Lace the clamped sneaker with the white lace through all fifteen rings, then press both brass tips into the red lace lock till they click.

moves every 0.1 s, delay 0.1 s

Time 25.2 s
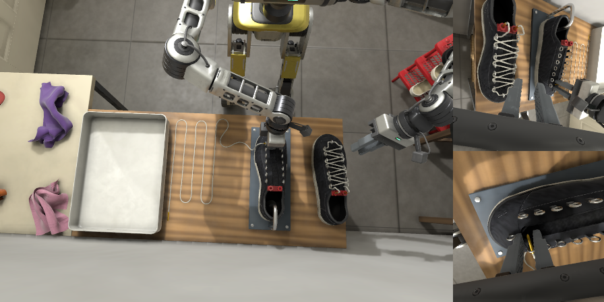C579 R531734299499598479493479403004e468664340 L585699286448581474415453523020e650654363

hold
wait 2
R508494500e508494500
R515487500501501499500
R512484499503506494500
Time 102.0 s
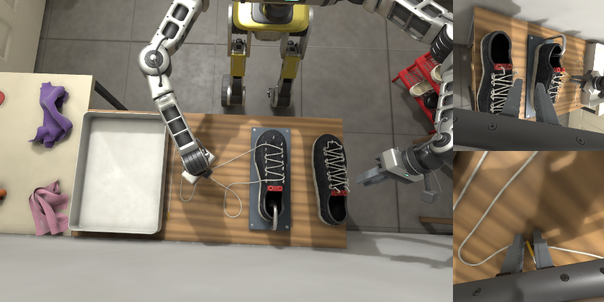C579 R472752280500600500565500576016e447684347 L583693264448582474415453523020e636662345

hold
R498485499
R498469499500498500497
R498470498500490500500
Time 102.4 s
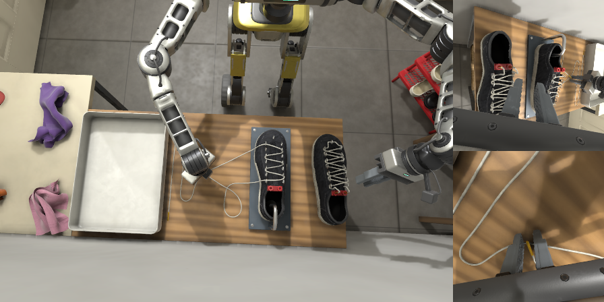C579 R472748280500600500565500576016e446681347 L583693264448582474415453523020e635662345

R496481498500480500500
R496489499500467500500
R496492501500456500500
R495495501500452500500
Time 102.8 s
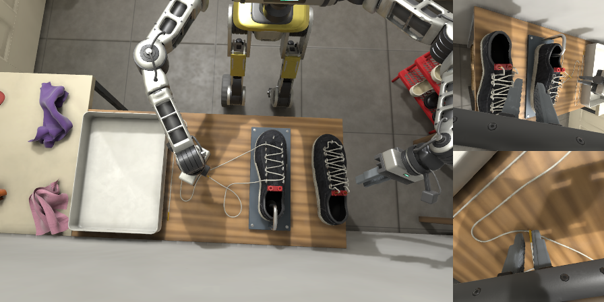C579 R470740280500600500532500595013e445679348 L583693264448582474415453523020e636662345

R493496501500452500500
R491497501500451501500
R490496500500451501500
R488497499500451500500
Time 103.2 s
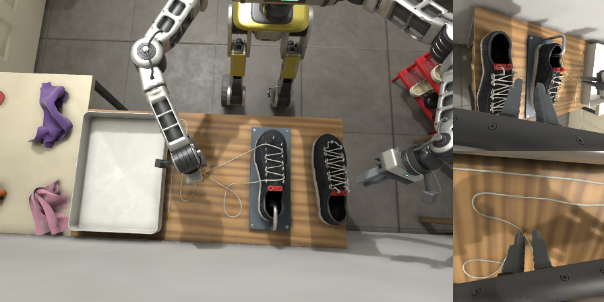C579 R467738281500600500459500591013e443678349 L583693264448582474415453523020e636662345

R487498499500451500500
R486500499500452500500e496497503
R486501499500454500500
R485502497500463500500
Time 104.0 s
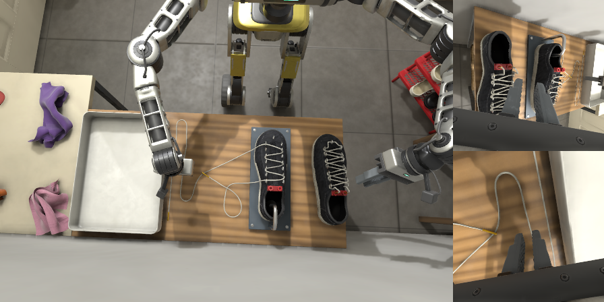C579 R453741279500600500400500508013e441681350 L583693264448582474415453523020e636662345

R496504500
hold
hold
hold
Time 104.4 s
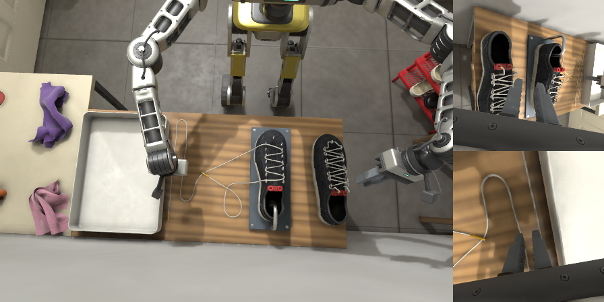C579 R451743279500600500400500509013e441681350 L583693264448582474415453523020e636662345

hold
hold
hold
hold
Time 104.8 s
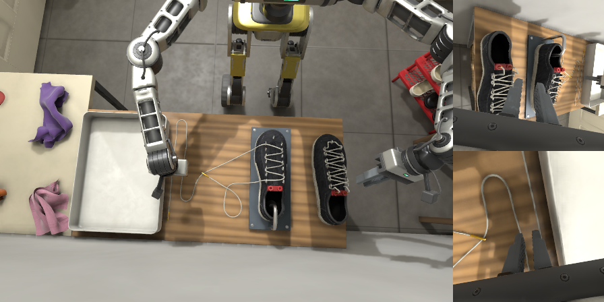C579 R451743279500600500400500509013e441681350 L583693264448582474415453523020e636662345

hold
hold
hold
hold
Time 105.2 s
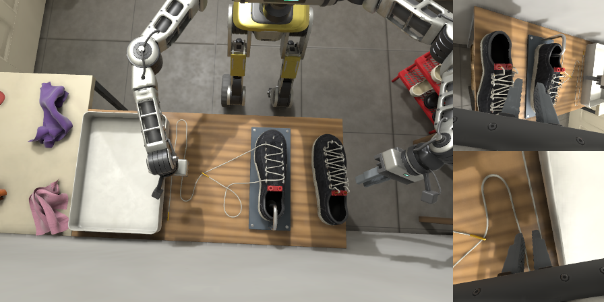C579 R451743279500600500400500509013e441681350 L583693264448582474415453523020e636662345

hold
hold
hold
hold
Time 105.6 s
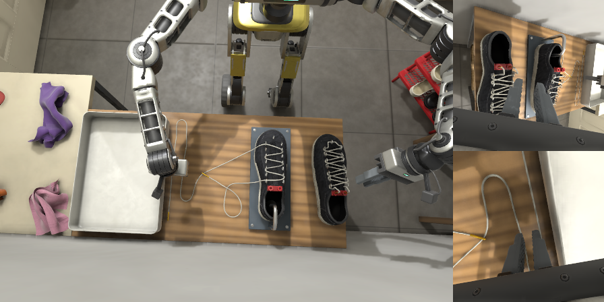C579 R451743279500600500400500509013e441681350 L583693264448582474415453523020e636662345

hold
hold
hold
hold
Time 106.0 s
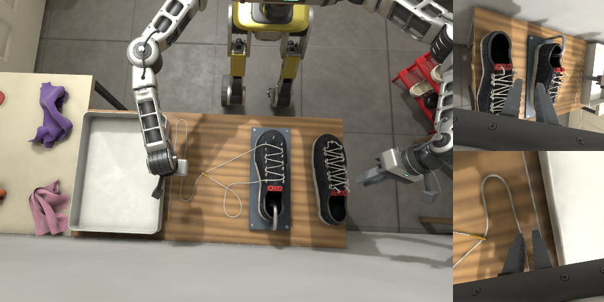C579 R451743279500600500400500509013e441681350 L583693264448582474415453523020e636662345

hold
hold
hold
hold
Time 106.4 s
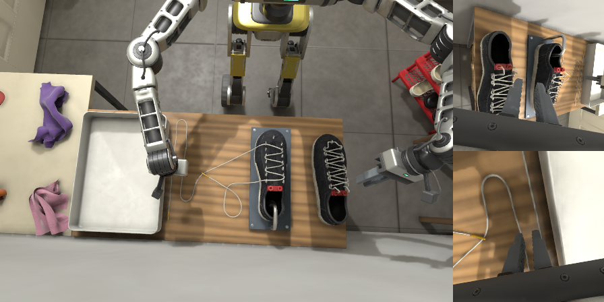C579 R451743279500600500400500509013e441681350 L583693264448582474415453523020e636662345

hold
hold
hold
hold
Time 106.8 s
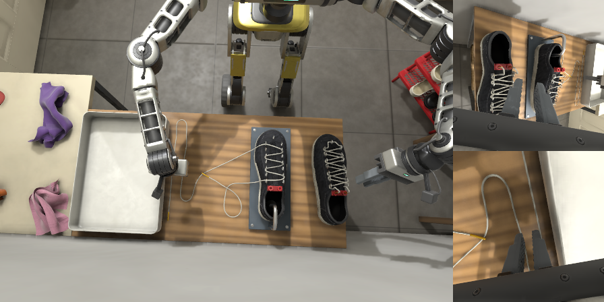C579 R451743279500600500400500509013e441681350 L583693264448582474415453523020e636662345

hold
hold
hold
hold
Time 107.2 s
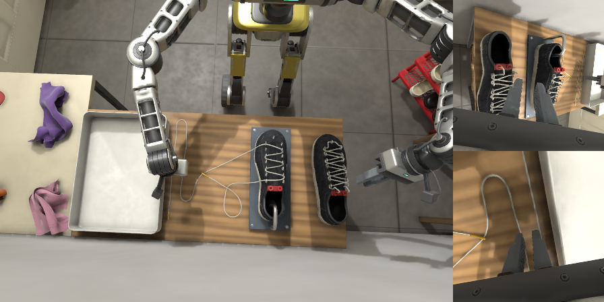C579 R451743279500600500400500509013e441681350 L583693264448582474415453523020e636662345

hold
R495509498500500502496
R490517497500500504500
R490518497500499503500
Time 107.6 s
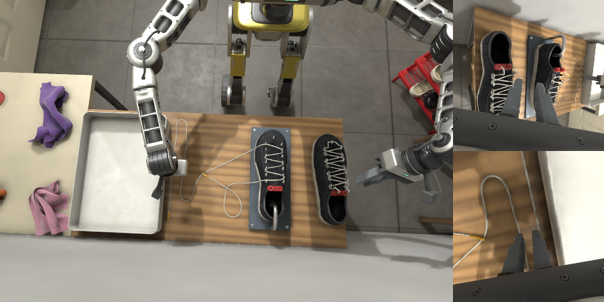C579 R449745279498600500400498509008e442683350 L583693264448582474415453523020e636662345

R492515498500499502500
R495514499500500502500
R498512499
R499507500
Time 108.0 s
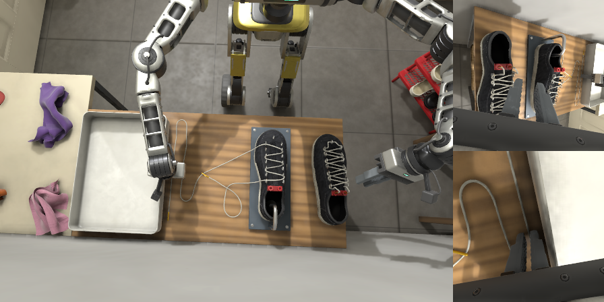C579 R446752278495600500400495508008e443686349 L583693264448582474415453523020e636662345

hold
R500503500
R500503500500500500492
hold
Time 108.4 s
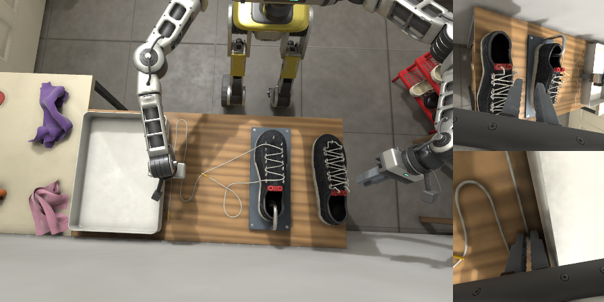C579 R446752278495600500400495508008e443686349 L583693264448582474415453523020e636662345

hold
hold
hold
hold
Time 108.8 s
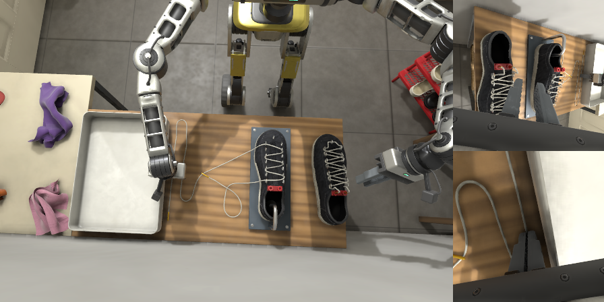C579 R446753278495600500400495508002e443686349 L583693264448582474415453523020e636662345

hold
R501491511
R502480522
R502481532500500498500
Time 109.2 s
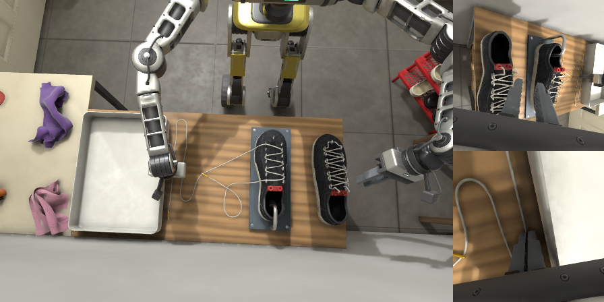C579 R447750281495600500400495508002e437683353 L583693263448582474415453523020e636662345

R503490538
R502496541500499498500
R502497541500499497500
R503500538
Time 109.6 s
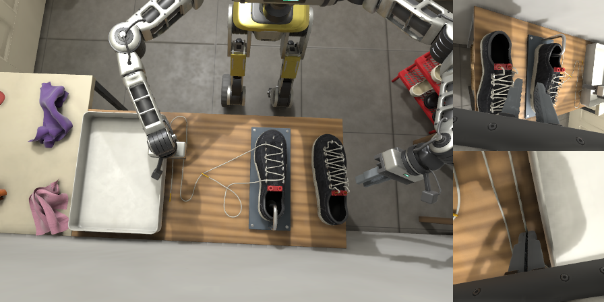C579 R448746298497600499400497507002e423681367 L583693264448582474415453523020e636662345

R503503534501500498500
R502507529
R501510524
R501512521
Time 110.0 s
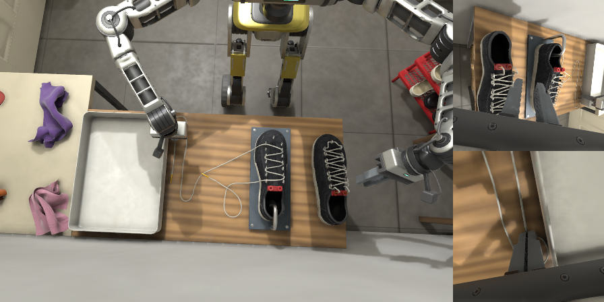C579 R450748312499600500400499507002e417682377 L583693264448582474415453523020e636662345

R501512518500500499511
R500508511
R499503504501500500500
R500500500
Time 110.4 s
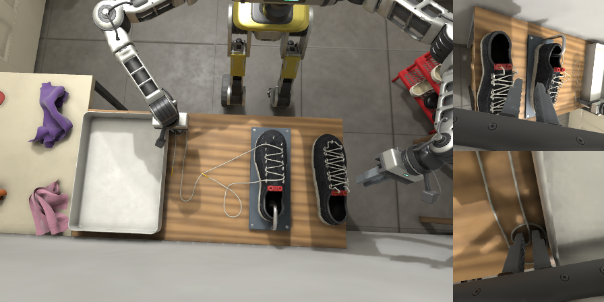C579 R450752318500600499400500507013e416683380 L583693264448582474415453523020e636662345

R501497497
R501487489
R501477479e507490485
R502481467500501500500
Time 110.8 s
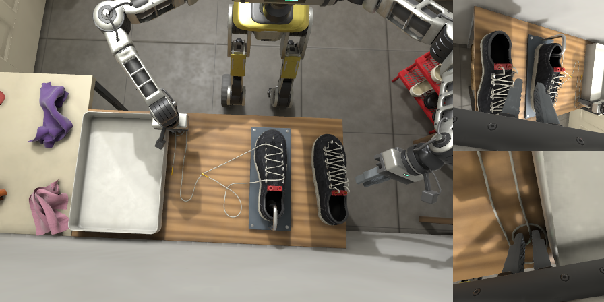C579 R450748315500600500400500507013e417681377 L583693264448582474415453523020e636661345

R502491459
R502497456500501500500
R502497456
R503497459499501500500
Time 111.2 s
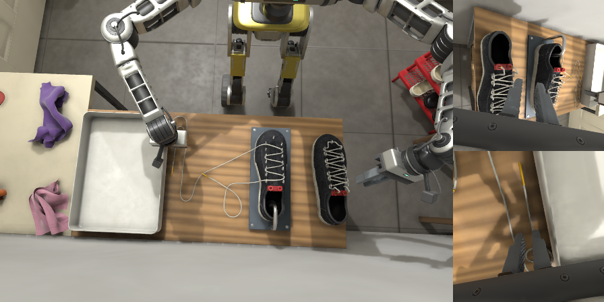C579 R450744297500600501400500508013e427680362 L583693264448582474415453523020e636661345

R503497466
R501499480
hold
hold
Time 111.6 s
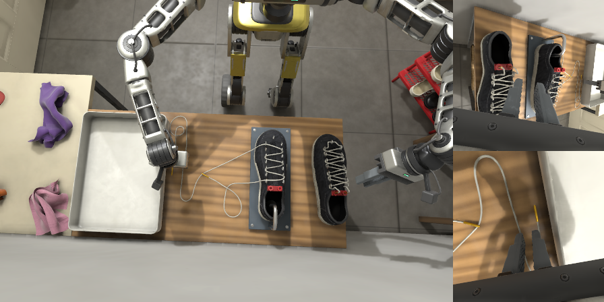C579 R451743285501600500400501509013e435681355 L583693264448582474415453523020e636661345

hold
R495508500500500503503
R491517500500500504500
R491518500500500503500
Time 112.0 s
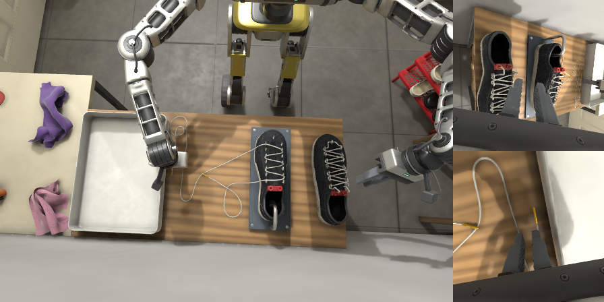C579 R450745285498600500400498509016e435682355 L583693264448582474415453523020e636661345

R492515500500500502495
R495514500500500502500
R497512500
R499507500
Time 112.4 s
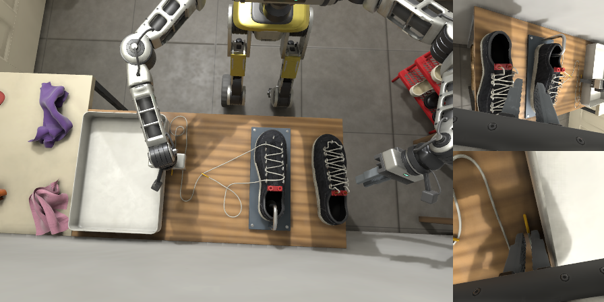C579 R447752285495600500401495509011e435685355 L583693264448582474415453523020e636661345

R500503500
hold
R500503500500500500490
hold
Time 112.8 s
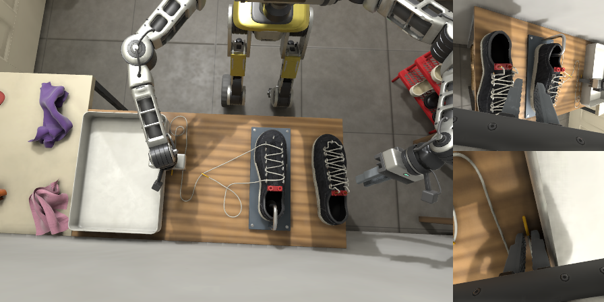C579 R447752285495600500401495509006e435685355 L583693264448582474415453523020e636661345

hold
hold
R500487500 L501507522
R501472501 L501513544
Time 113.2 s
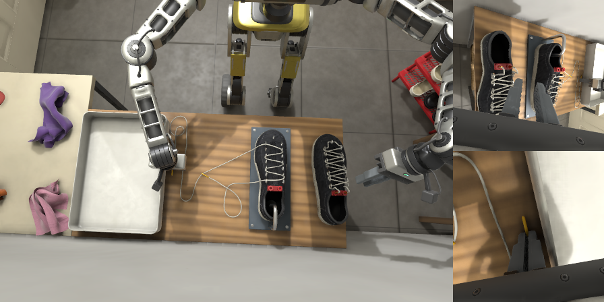C579 R447752285495600500401495509003e435684355 L583693265448582474415453523020e639662347

R511464505500493500500 L503513550
R524469511499484501500 L502512543
R536475515499477502500e495484505 L500509528
R543479517499473502500e499484502
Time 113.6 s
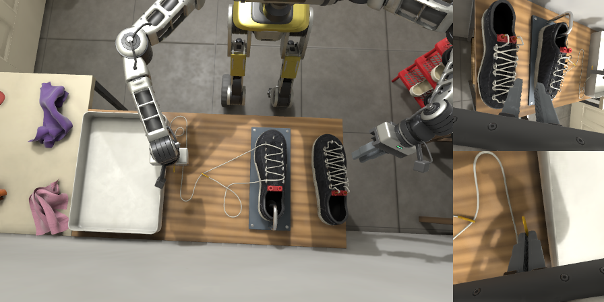C579 R454738288494600498400493493003e432677357 L585699284448581474415453523020e652665359

R546482518499471502500
R547483518498471502500 L500500500
R547483518498471502500
R548482517499470502500
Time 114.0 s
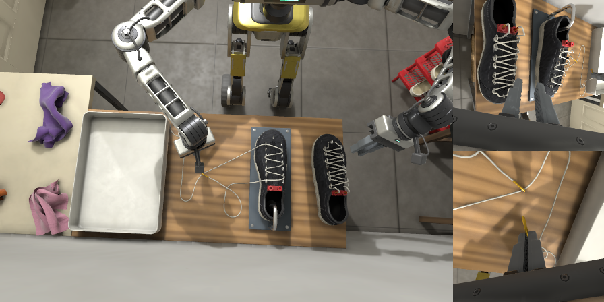C579 R474730296492599492413489451003e434672356 L585699286448582474415453523020e652665360

R548482516499470502500
R548483516498471502500
R549482516498471502500
R549482516498471502500
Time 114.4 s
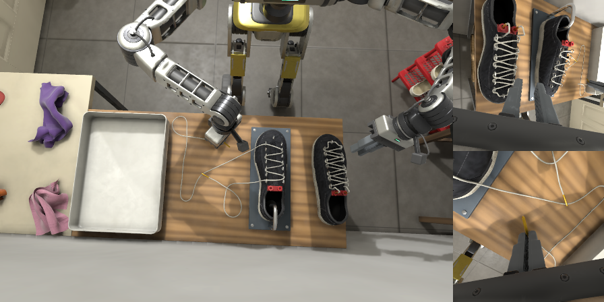C579 R496722302493599486444484418003e442668351 L585699286448582474415453523020e652665360

R550482515498471502500
R549483515499471502500
R539499509499477501500e524495490
R525521501499487500500
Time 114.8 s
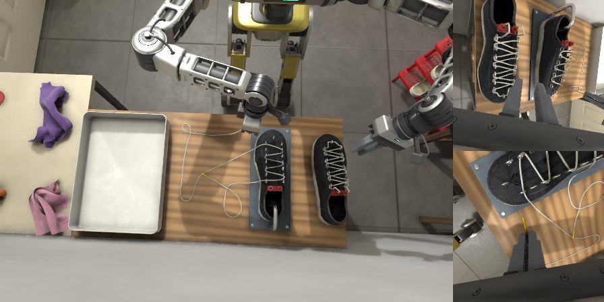C579 R518715308497598481485481403003e453664345 L585699286448582474415453523020e652665360

R512533495500494500500
R505535493
R502529494
R502520496
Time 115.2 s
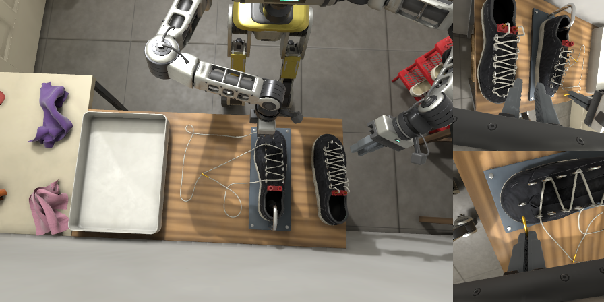C579 R523729306498598481494481402003e457671342 L585699286448582474415453523020e652665360

R501511498
hold
R500500500
hold
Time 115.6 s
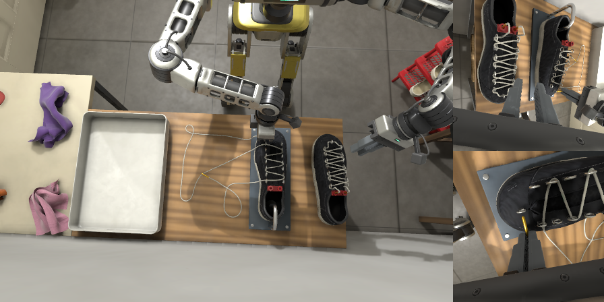C579 R523733306498598481493481402003e457673342 L585699286448582474415453523020e652665360

hold
R500500500
R501501499
R505502499
R511502500
R515501500
R515501499
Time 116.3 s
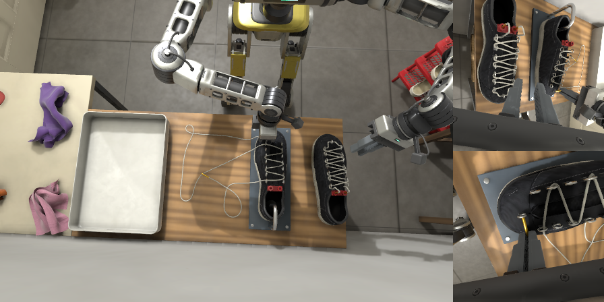C579 R527733305498598481494481402003e461673341 L585699286448582474415453523020e652665360

R511502499
R504501499500500500513
R500500500
hold
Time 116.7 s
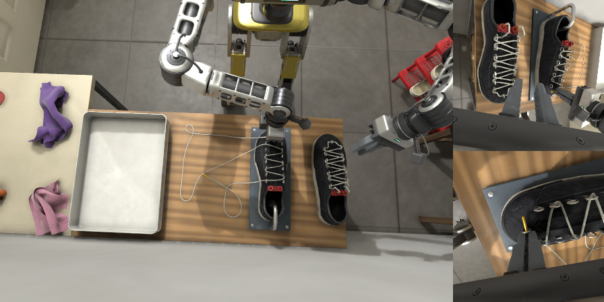C579 R530734305498598481494481402016e464673340 L585699286448582474415453523020e652665360

R500498501
hold
R500494501
R500490502
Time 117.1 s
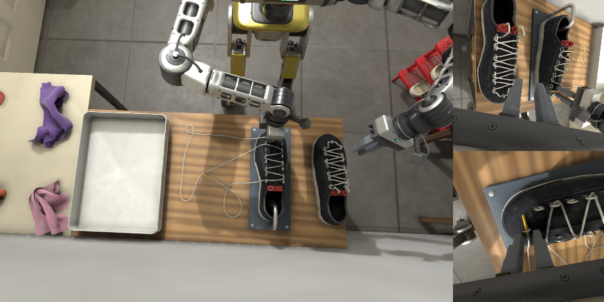C579 R530733305498598481494481402016e463673340 L585699286448582474415453523020e652665360

R509491501
R521496500
R519500500
R508501500
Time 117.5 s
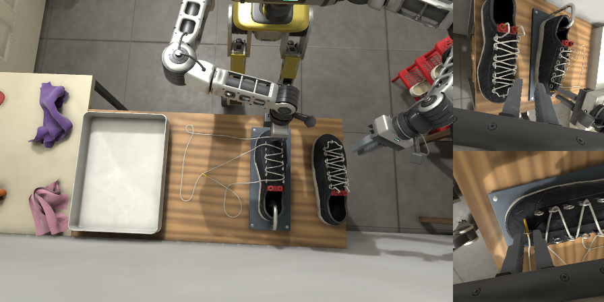C579 R536730305498598481494481402016e469672339 L585699286448582474415453523020e652665360

R501500499
hold
R500500500500500500496
R501503500
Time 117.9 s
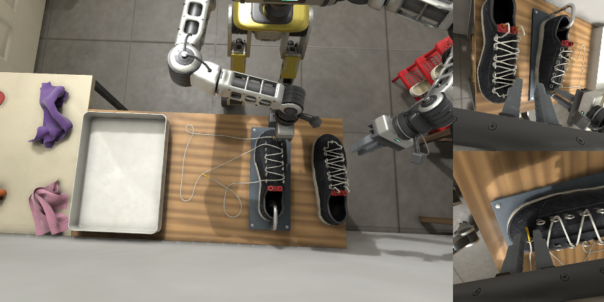C579 R537730305498598481493481402016e469672339 L585699286448582474415453523020e652665360

R502506500
R502511499
R501515497
R500512498
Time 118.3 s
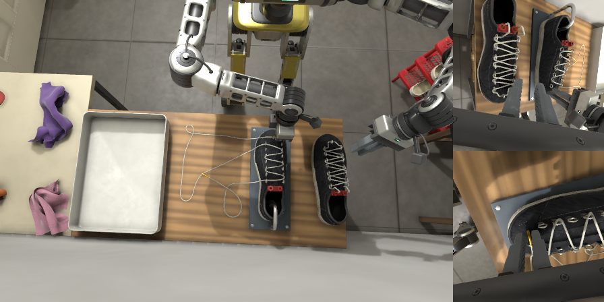C579 R537734305498598481493481402012e470674338 L585699286448582474415453523020e652665360

hold
hold
R500501499500500500488
hold
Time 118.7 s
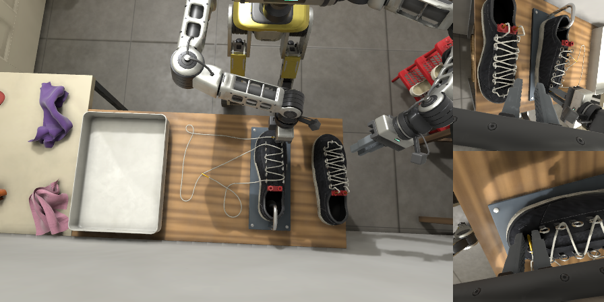C579 R537736304498598481493481402012e470675338 L585699286448582474415453523020e652665360

R500501500
hold
hold
hold
R510495500
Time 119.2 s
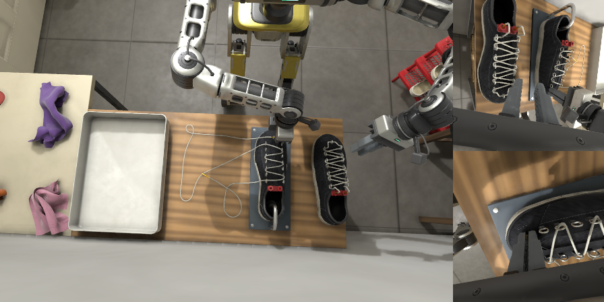C579 R537736304498598481494480402003e471675338 L585699286448582474415453523020e652665360

R520489499500501499500
R527481499501503497500
R528476499502507494500
R524475498506517486500
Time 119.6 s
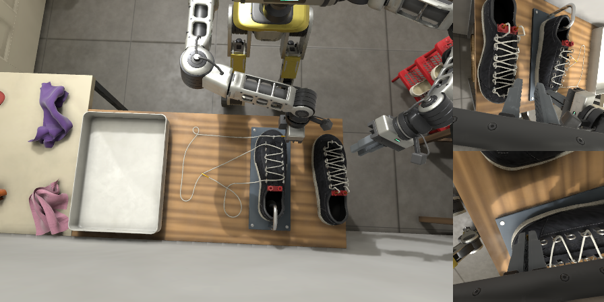C579 R548728304502598482487483402003e479672337 L585699286448582474415453523020e652665360

R520475497510527478500
R517475497511531475500
R517475497511531475500 L499499502501499501500
R517476497512531474500 L494494515506495507500
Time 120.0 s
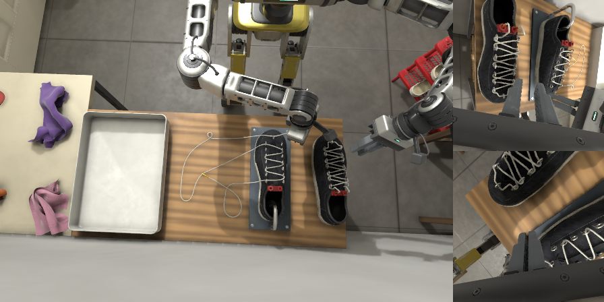C579 R556717302531595489444509417003e474674338 L585699286448581474415453522020e652665360

R516476497512532474500 L488489530511490513500
R515476498511532475500 L485485539514487517500
R516476498511531475500 L482484541515487518500
R515477499512530475500e484505503 L479492534514489516500
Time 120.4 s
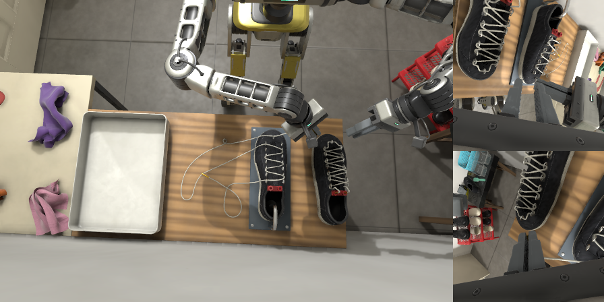C579 R563707301559578482424547455003e466678339 L579693302434573479426432496020e659668368

R513479499511528477500 L476502523511492512500
R508488499507517486500 L477510510506495507500
L481514500
L489510498
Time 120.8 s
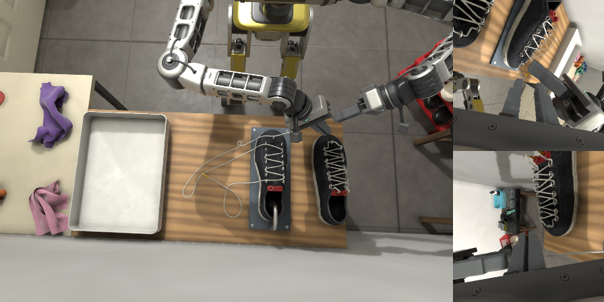C579 R567701300569566472428567481003e462679340 L569697307428567481436425483020e659669369

R500500500
L500500500
hold
hold
hold
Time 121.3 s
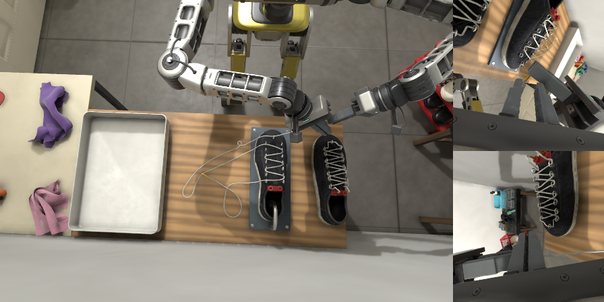C579 R567701300569567472428567481003e463679340 L568697307428567481436425483020e659669368

hold
L500500500500500500491
hold
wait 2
L498504499494506498500
